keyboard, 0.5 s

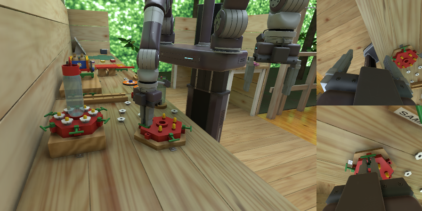R -31 309 623, -1 100 1, -77 -1 63, 13. L 313 139 518, 0 100 -1, -98 0 21, 94. Base. Camera 405, 1 37 93, 100 -4 0

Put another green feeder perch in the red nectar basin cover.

R> f12 x13
